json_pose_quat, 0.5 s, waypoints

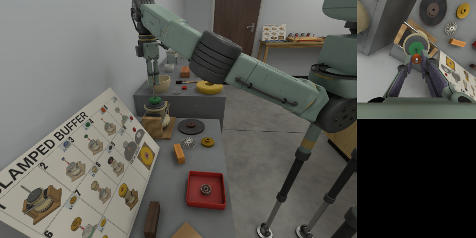R 756 -249 240, 0 1 -100, -48 88 0, 20. Camera 620 438 470, 4 -85 -52, -100 -3 -4
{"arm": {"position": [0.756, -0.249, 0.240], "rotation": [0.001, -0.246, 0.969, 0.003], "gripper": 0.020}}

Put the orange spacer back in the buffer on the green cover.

{"arm": {"position": [0.756, -0.248, 0.179], "rotation": [-0.001, -0.247, 0.969, 0.003], "gripper": 0.000}}
